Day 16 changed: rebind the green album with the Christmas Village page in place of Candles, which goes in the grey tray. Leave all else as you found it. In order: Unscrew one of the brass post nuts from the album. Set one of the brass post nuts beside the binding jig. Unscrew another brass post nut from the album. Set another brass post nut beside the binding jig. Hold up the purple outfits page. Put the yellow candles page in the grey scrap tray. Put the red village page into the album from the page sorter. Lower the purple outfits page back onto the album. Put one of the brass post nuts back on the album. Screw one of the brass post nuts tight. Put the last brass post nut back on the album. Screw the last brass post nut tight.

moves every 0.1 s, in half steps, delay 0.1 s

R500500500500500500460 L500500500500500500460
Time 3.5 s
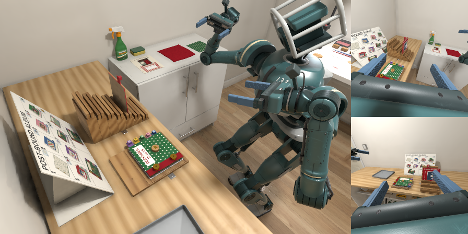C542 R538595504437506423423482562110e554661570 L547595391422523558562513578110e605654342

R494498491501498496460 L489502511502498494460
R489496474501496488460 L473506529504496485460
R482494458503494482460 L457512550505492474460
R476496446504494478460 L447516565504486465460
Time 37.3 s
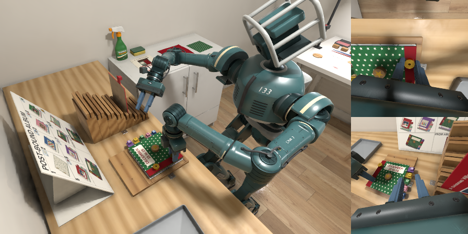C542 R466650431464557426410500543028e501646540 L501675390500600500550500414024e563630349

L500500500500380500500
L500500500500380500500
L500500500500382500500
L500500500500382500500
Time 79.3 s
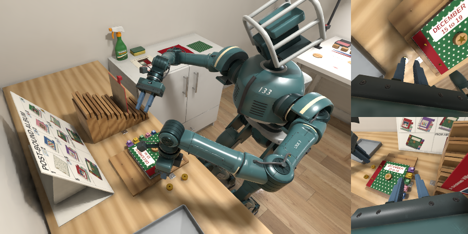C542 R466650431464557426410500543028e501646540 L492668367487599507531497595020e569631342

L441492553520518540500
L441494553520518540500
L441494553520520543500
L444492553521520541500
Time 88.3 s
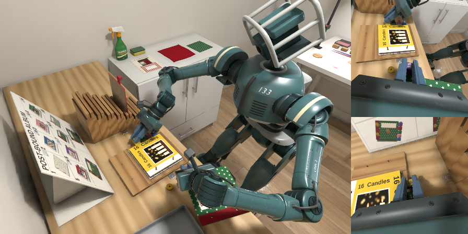C542 R458676413438565455441500581014e493659510 L510657366477561576596500529014e592652330

hold
R500488500
R500478500
R500474500
R500476500
R500476500
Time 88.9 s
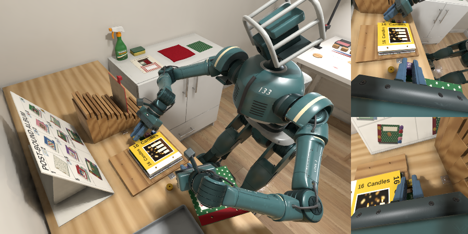C542 R458672413438565455441500581014e493658510 L510657366477561576596500529014e592652330

R500478500
hold
R500496500
hold
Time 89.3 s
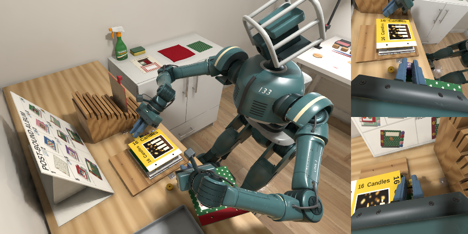C542 R458668413438565455441500581014e492656509 L510657366477561576596500529014e592652330

hold
R499490479500510500500
R498480456500520500500
R500472434500530500500
R500470424500534500500e497466382
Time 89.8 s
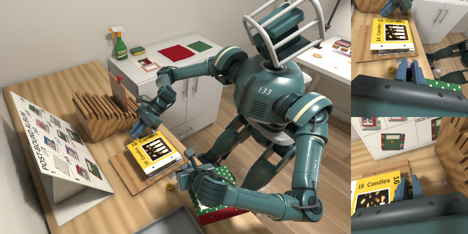C542 R458666408435565459447500585014e491655501 L510657366477561576596500529014e592652330

R499468419500536500500e501438380
R500468424500536500500e508420390
R500472437499530502500e515426408
R500480454499522502500e517444435
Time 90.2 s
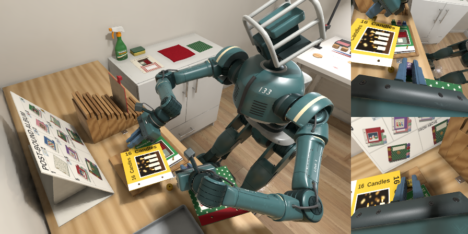C542 R458660392427565478471500596014e492644476 L510657366477561576596500529014e592652330

R500490477
R500496493500504500500
hold
hold
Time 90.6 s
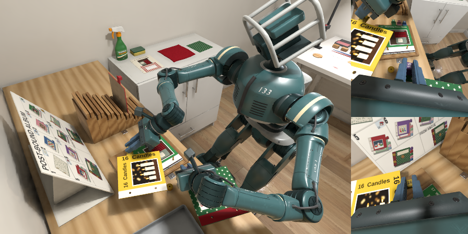C542 R458657386425564485481500598014e494636467 L510657366477561576596500529014e592652330

B499500501
B500501509
B501502524
B501504542
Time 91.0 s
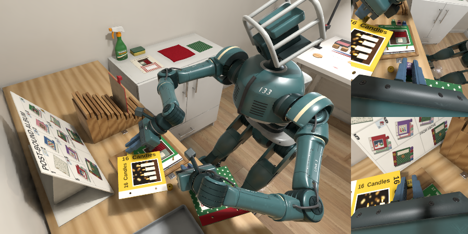C542 R458657385425564485480500598014e494636466 L511657366477561576596500529014e594652330

B501505556
B501506564
B502506568
B502506566
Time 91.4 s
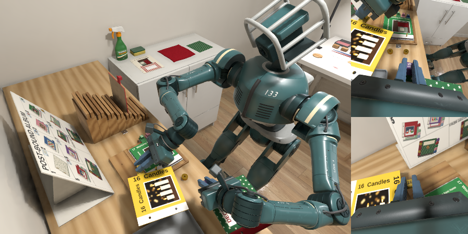C542 R471657361428565474466500594014e494636447 L526657350465561571590500544014e613652327

B501506559
B501505547
L500500500498502499500 B501503531
R497500500498498499500 L499500502 B500501515
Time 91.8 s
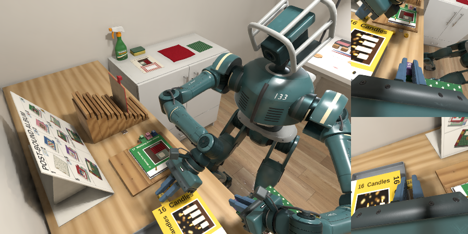C542 R491657337434564462450500587014e498636425 L547657336453561564581500559014e636652328

hold
hold
L500498500501500498500
hold
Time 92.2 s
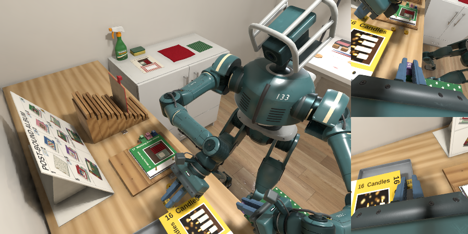C542 R493657334435564459447500585014e499636423 L550657334452561563580500560014e639652329

hold
R491510483e507490490
R480520464e514488485
R469528451e523494477
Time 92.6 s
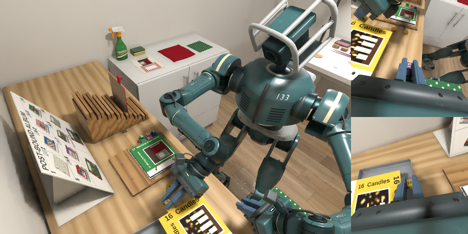C542 R493658332435565459447500585014e499636422 L550657334453561563580500560014e639652329

R469530446
R472536451
R478544460
R485550476
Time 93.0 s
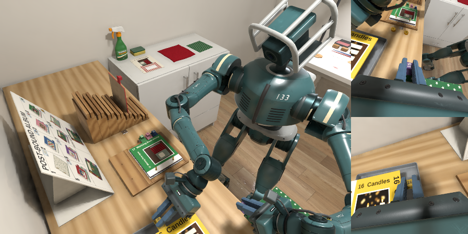C542 R486665322435565460447500585014e505636417 L550657334453561563580500560014e639652329

R494554491e509518492
R500552497e502512501
R500546500e502510497
R502534501
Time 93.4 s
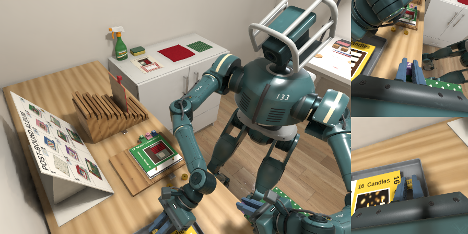C542 R484676319435564459447500585014e508639415 L550657334453561563580500560014e639652329

R502520501
R500508500
R500502500500500500510
R500500500500500500508
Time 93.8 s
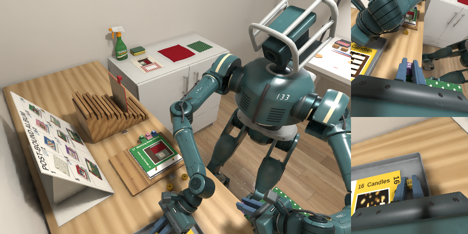C542 R484681319435564459447500585014e508641415 L550657334453561563580500560014e639652329

hold
hold
hold
hold
R506478505
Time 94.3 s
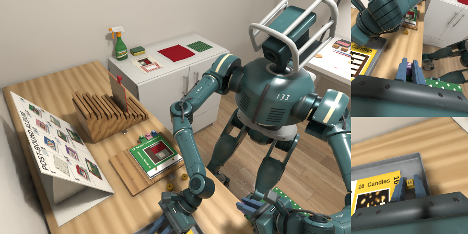C542 R484681319435564459447500585022e508641415 L550657334453561563580500560014e639652329

R511456509
R513442515
R509442524499498502506
R496442548496494505500
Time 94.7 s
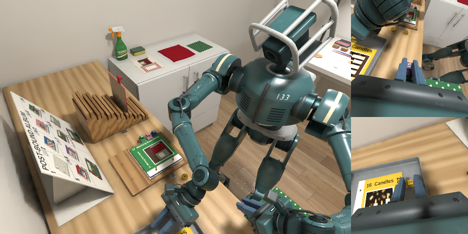C542 R487672321435564459447501585022e506638416 L550657334453561563580500560014e639652329

R485446572495490506500
R478446589492488507500
R475446595492488507500
R476446597494486508500
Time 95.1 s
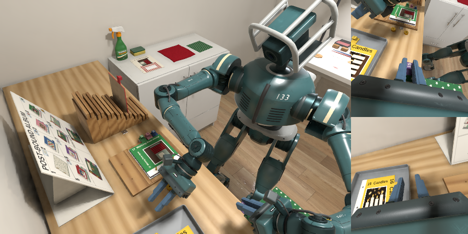C542 R484660337436559451440502580028e492633430 L550657334453561563580500560014e639652329

R475446599494486508500
R475446599491486508500
R475446595491486508500
R475446595494486508500
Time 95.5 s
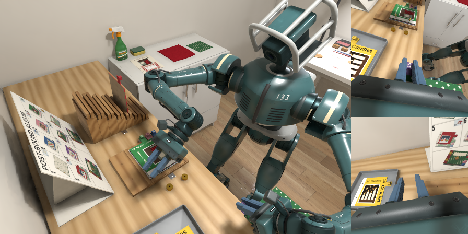C542 R479648358438551441432502573028e481630453 L550657334453561563580500560014e639652329

R476446597494488508500e484482626
R476446597491486508500
R476446597491486508500
R476446597492486507500
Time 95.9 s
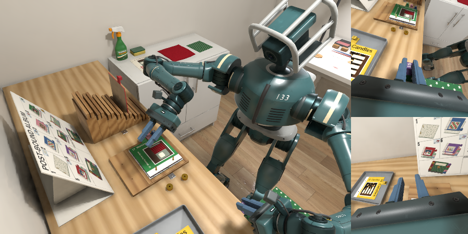C542 R474636378441544432425502566028e477627479 L550657334453561563580500560014e639652329

R477446596494486508500
R477446593494486508500
R478448589492488507500
R482458572492490507500
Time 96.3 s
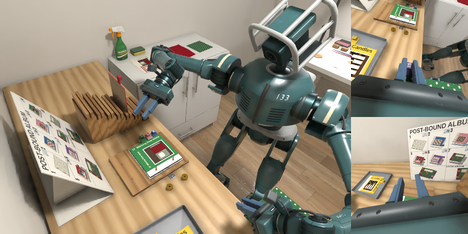C542 R469625399446537424419501558028e483628507 L550657334453561563580500560014e639652329

R490472550495492504500
R495486524499496502500
R497496508
hold
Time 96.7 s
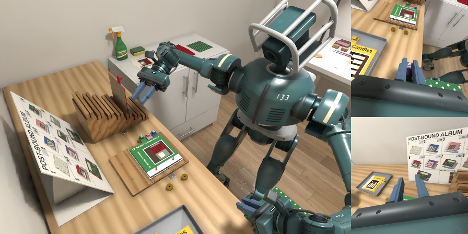C542 R468619408449533421416500554028e491630521 L550657334453561563580500560014e639652329

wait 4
R498502499
hold
hold
hold
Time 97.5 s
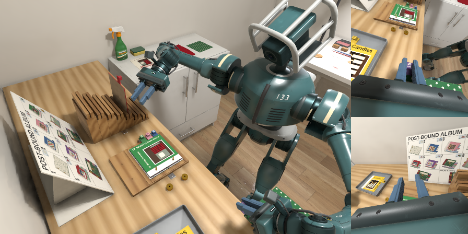C542 R467620408449533421416500554028e491630521 L550657334453561563580500560014e639652329

B500500496
B500498483
B499497466
R499500502 B498495450
B498495440
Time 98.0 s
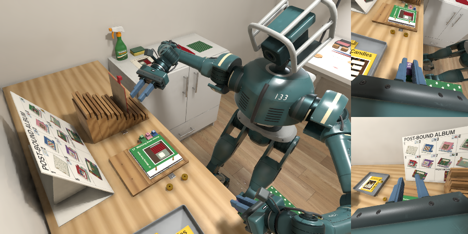C542 R465620415445533423419500558028e494630527 L544657337456561566583500556014e633652328

B498494434
B498494433
B498494437
B499496447
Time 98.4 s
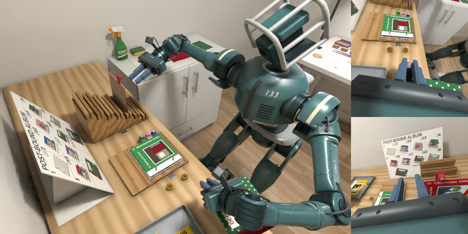C542 R460620445432533435431500573028e509630549 L523657354469561573592500539014e608652328

B499497462
B500498479
hold
hold
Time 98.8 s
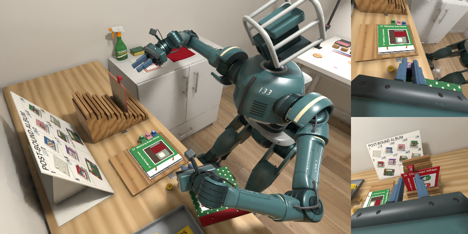C542 R459620464424533444440500580028e521630561 L511657366478561576596500528014e592652330

hold
hold
hold
hold
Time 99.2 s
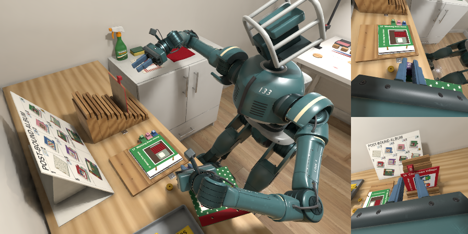C542 R459620464424533444440500580028e520630561 L511657366478561576596500528014e592652330

R486506492
R472512481499502502500
R464516475
R463516476499502502500
